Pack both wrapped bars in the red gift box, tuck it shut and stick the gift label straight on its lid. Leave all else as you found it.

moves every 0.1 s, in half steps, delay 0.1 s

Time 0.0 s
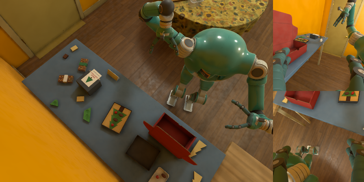C567 R543700396507592460404517523126t500425646i512574647m488574647e520700466 L637726313407508536535489593126t500575645i512426647m488426647e713783328

hold
R500496500 L500494500
R501484502e506484508 L500484500e513480500
R501470502e509466514 L501470502498500501500e518462503
R503458503498500501500e507454512 L501456502e517448504
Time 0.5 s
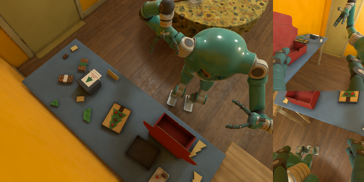C567 R543696396507591460404517523126t500425646i512574647m488574647e521697467 L637722313407508536535489593126t500575645i512426647m488426647e715779328

R500448503e504450507 L501446502e514440501
R500446503e502448506 L501444502e513438500
R501452502e504450507 L501450502499500498500e508444504
R501454502497500500500e503452510 L500454500e507446505
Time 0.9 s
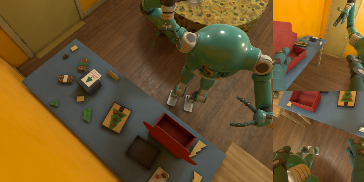C567 R543685397506591459404517523126t500425646i512574647m488574647e522685469 L637710314407508536536490593126t500575645i512426647m488426647e718766328

R501454502e505450512 L498452501498500501500e506446508
R501456502e506448513 L500456503e507448512
R501458502e506448516 L501458502e507448515
R501458502e506446516 L501456502e507446515
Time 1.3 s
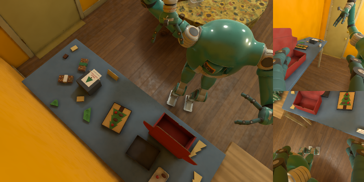C567 R544675397506591458404517523126t500425646i512574647m488574647e523674471 L637700314407508536536491593126t500575645i512426647m488426647e719754330

R498460501e506448516 L500460500e506446516
R500460500e506446516 L500462500e505446519
R500464497e506446516 L499468498e507446521
R499472496e504446517 L499476498e508448525
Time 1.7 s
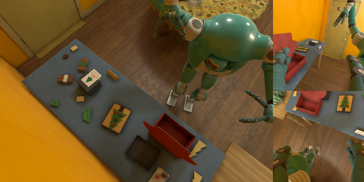C567 R544666397506591458404517523126t500425646i512574647m488574647e524663475 L637691314407508536536491593126t500575645i512426647m488426647e721742334

R496486493503500500500e504456515 L499492496503500497500e507462528
R497500490504500499500e502474506 L498506494e506482516
hold
hold
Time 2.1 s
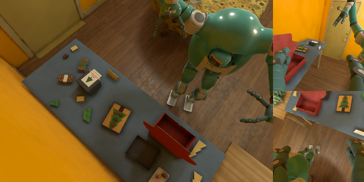C567 R543665396507592461404517523126t500425646i512574647m488574647e524656476 L637692313407508537536489593126t500575645i512426647m488426647e721737337

hold
L501494502500500500500
R502498499500502497500t500505500i500495500m500495500 L500498500504500499500t500495500i500505500m500505500
R506506479510506487500t500512500i500488500m500488500 L496504495517500499500t500488500i500512500m500512500
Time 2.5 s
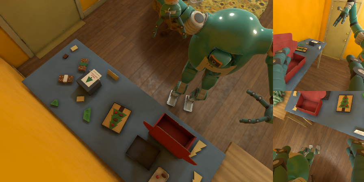C567 R543665395507592461405518524126t500426646i512573647m488573647e524656476 L637691313407508537536487593126t500574646i512427647m488427647e722737337

R513516453521510475500 L493510488534500498500t500488500i500512500m500512500
R520528424533518458500t500510499i500490499m500490499 L487520477559502496500t500490500i500511500m500511500
R528538405542528444500t500507500i500489500m500489500 L482524471579504495500t500493500i500511500m500511500
R531548397548540435500t500506500i500489500m500489500 L480530470590508496500t500494500i500511500m500511500
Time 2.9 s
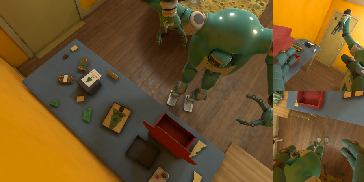C567 R548671381531593479417537542101t500440646i512558647m488558647e513661451 L634695309408495539536451579101t500560646i512442647m488442647e719741339

R536556396548550432500t500506500i500488500m500488500 L480530472597512498500t500495500i500511500m500511500
R538566401545558432500t500506500i500489500m500489500 L481530474600512498500t500494500i500511500m500511500
R539576406543564433500t500507500i500496500m500496500e490542475 L481528477600512498500t500493500i500504500m500504500
R537584413542566434500t500508500i500496500m500496500e492538496 L483526480600512498500t500492500i500504500m500504500
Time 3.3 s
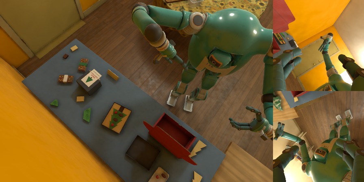C567 R557685359568572488467545583082t500447646i512546647m488546647e509671435 L630701303411468533540411521082t500554646i512454647m488454647e715748344

R535592417539566434500t500509500 L485524481601510497500t500491500i500503500m500503500
R536598424538566433500t500502500i500495500m500495500 L486520486601510497500t500498500i500505500m500505500
R537600431539566431500i500499500m500499500 L487520487600510496500i500502500m500502500
R534600438544564430500t500502500 L489518486603512496500t500498500
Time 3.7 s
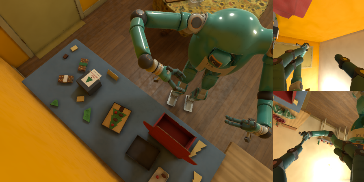C567 R566705342586538467528518594073t500452646i512543647m488543647e507683435 L627706299412453509537421451073t500548646i512457647m488457647e718754353

R531594446545560432500t500508500i500494500m500494500 L490514488601512497500t500495500i500504500m500504500
R527588454547558431500t500502500i500501500m500501500 L490512490601510500500t500486499i500510499m500510499
R524580463548558432500t500504500i500497500m500497500 L491510492601510503500t500500499i500500499m500500499
R521570469549556431500t500499500i500503500m500503500 L492508494602508507500t500502500i500496500m500496500
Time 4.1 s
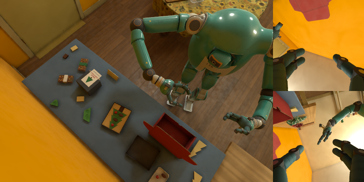C567 R572724331578511439561463570068t500456646i512541647m488541647e507699437 L624709296412457482530478407059t500539646i512463646m488463646e728754356

R520562474551554430500 L494506492601506510500t500505500
R518552478551552430500 L494506492601504513500
R516542482550552428500 L492502494601504516500
R514534486551552430500 L493500495601500516500
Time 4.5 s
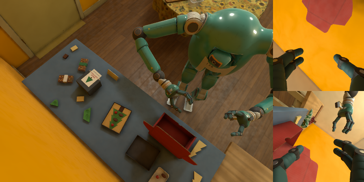C567 R575735325552504415545414524070t500456646i512543647m488543647e514724442 L623710294414472458524551417070t500544646i512457647m488457647e737745352

R511528488555550432500 L493500495600496514500
R508520488559546433500 L493500495600492514500
R507516489563542435500 L492502494601488516500e474478465
R507510489569536439500 L491502492598482515500
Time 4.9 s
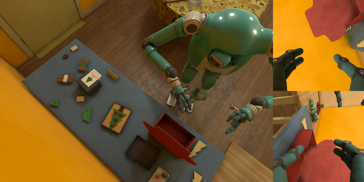C567 R577740322527524407496404474070t500456646i512543647m488543647e530749441 L621711293418501442517596476070t500544646i512457647m488457647e737737344

R505508491573530438500 L488504495598476515500
R505504493576524438500 L486506493595468518500
R505502493579520438500 L485510491592462520500e399506469
R502500493578516441500 L483514488587454521500e393502474
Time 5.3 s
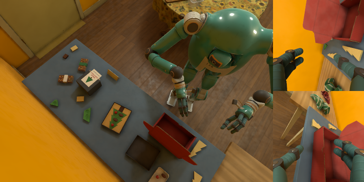C567 R578742321528555422453437438070t500456646i512543647m488543647e533749426 L619713291427530438504592539070t500544646i512457647m488457647e724738338

R502498493575514443500 L480518488584446524500
R502498496558508457500 L476522486578442526500
R503500497540504473500 L474526485574436527500
R502498499520502486500 L474528485570432528500
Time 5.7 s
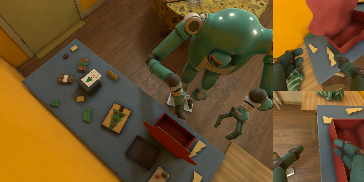C567 R579742320547573451434492426070t500456646i512543647m488543647e533742409 L615718288444556439465550579070t500544646i512457647m488457647e701739335

R500498500 L473530483565432529500
L477526485552442525500
R500500500500500500500 L483520488538454518500
L491512492520474509500e476492502
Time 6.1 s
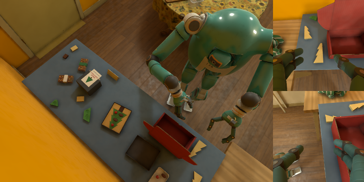C567 R579742320549574455433499426070t500456646i512543647m488543647e534741406 L610724285458572445425506566070t500544646i512457647m488457647e680738338

L497504497505490503500
hold
R500500500
hold
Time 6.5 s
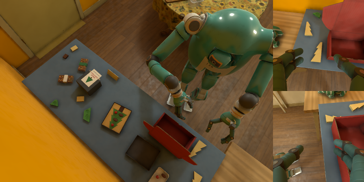C567 R579742320550574455433500426070t500456646i512543647m488543647e534741406 L609725285460574446420500559070t500544646i512457647m488457647e677737338

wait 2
B500500493
B500500480
B500500465
B500500451
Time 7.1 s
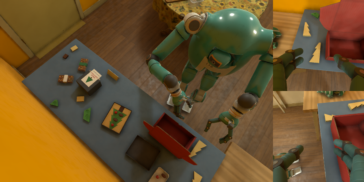C567 R575742323548574453430500429070t500456646i512543647m488543647e533741412 L604725286458574448422500563070t500544646i512457647m488457647e672737337

B500500441
L500500500 B500500433
B500500429
B500500428
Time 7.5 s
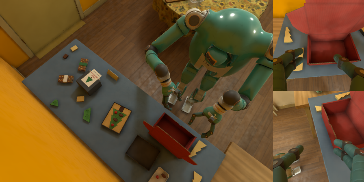C567 R557742338538574445418500443070t500456646i512543647m488543647e532741435 L579725296449574456435500576070t500544646i512457647m488457647e654737333

B500500431
B500500437
B500500447
B500500460
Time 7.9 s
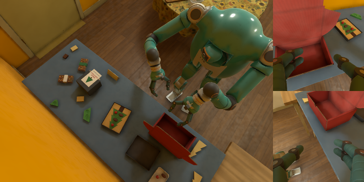C567 R541742358527574438408500460070t500456646i512543647m488543647e536741456 L554725313442574467451500587070t500544646i512457647m488457647e636737334

B500500473
B500500488
B503498496
B510494494
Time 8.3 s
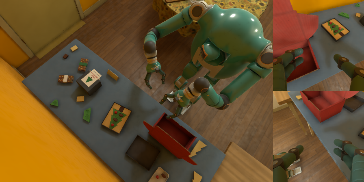C567 R537742365522574437406500467070t500456646i512543647m488543647e537741462 L546725319439574471457500590070t500544646i512457647m488457647e631737334

B519489487
B527484480
B534479475
B540475470
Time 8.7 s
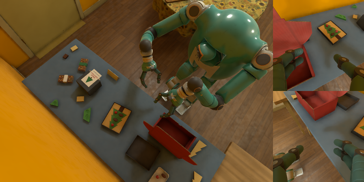C567 R524742368519574436404499471070t500456646i512543647m488543647e527741465 L532725322438574474461500592070t500544646i512457647m488457647e614737333

B545472466
B549469462
B553466459
B556464457
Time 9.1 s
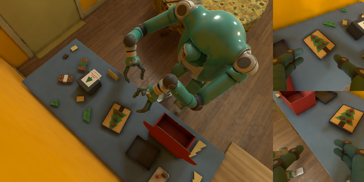C567 R499742376513574434402499479070t500456646i512543647m488543647e513741472 L503725329436574480470500595070t500544646i512457647m488457647e589737333

B558463455
B558463455
B558463456
B557463457
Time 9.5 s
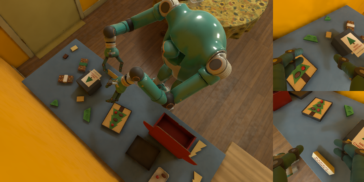C567 R460742394503574433400500494070t500456646i512543647m488543647e485741488 L457725347434574490485500599070t500544646i512457647m488457647e537737339

B555465459
B550468461
B546471464
B541474469
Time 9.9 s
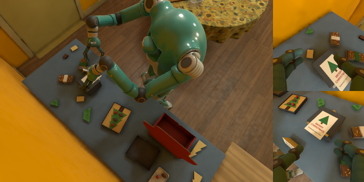C567 R430742413495574433400500507070t500456646i512543647m488543647e468741503 L421725367433574498497500600070t500544646i512457647m488457647e501737348

B535478474
B528483479
B521488484
B513493490
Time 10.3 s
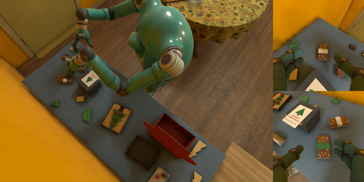C567 R414742425491574434401500513070t500456646i512543647m488543647e460741511 L402725380433574502504500600070t500544646i512457647m488457647e485737354

hold
hold
hold
R505502503 L502516506488492505500 B501500500
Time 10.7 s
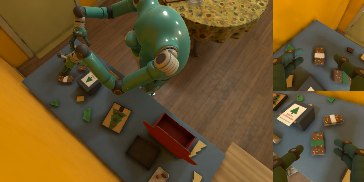C567 R411742428490574434401500515070t500456646i512543647m488543647e458741513 L398725383433574504505500600070t500544646i512457647m488457647e480737356

R505506506 L497538513479488509500
R504508507 L499562514480492511500
R504504505 L503574510491500508500
R506500501 L508564504510506497500
